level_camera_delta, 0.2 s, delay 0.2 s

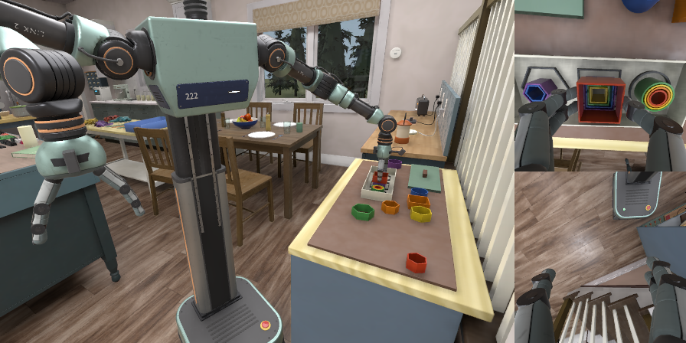R -298 225 385, 0 100 0, 83 0 56, 126, tips 0 -75 146, 12 74 147, -12 74 147. L 539 468 1081, 1 100 -1, -51 0 -86, 55, tips 0 37 145, 12 -36 146, -12 -36 146. Base. Camera 534, -2 36 93, 100 5 0

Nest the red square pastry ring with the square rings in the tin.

R500500500500500500500i500500500m500500500 L501511501500500500485t500489498i500509499m500509499 B500500500
